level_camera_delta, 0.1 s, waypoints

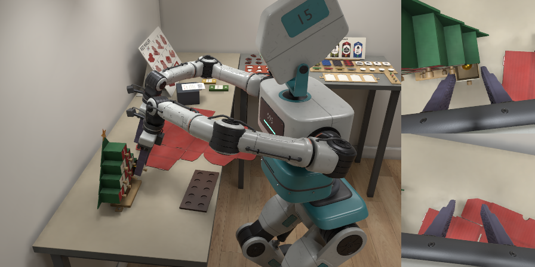R -268 780 1328, -35 94 5, 14 0 99, 56. L -235 782 1115, -33 94 5, 14 0 99, 56. Base. Camera 1649, -1 50 86, 100 3 0

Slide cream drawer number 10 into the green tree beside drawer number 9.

R500500500500501500500 L529500491501500501500 B500500500
